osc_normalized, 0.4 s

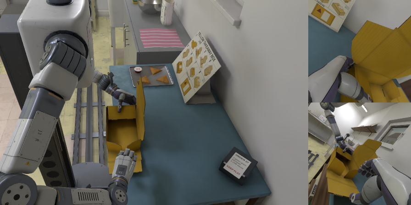R 231 -246 897, 18 58 -80, 23 76 60, 61, tips 15 9 125, 21 84 126, 4 85 126, -13 85 122, -27 87 109. L 285 98 864, 9 -96 -27, -99 -13 11, 96, tips 17 9 123, 21 -106 124, 4 -107 125, -13 -107 121, -29 -105 102. Base. Camera 196 -827 1761, 17 73 -67, 99 -15 8

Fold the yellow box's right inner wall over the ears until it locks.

[0.013, -0.030, -0.210, 0.180, -0.046, -0.039, -0.27, 0.000, 0.000, 0.000, 0.000, 0.000, 0.000, 0.000, 0.000, 0.000, 0.000, 0.000, 0.000, 0.000, 0.000, 0.000, 0.000, 0.000, 0.000, 0.000, 0.000, 0.000, -0.99, 0.003, -0.002, 0.001, 0.000, 0.000, 0.000, 0.000, 0.000, 0.000, 0.000, 0.000, 0.000, 0.000, 0.000, 0.000, 0.000, 0.000, 0.000]
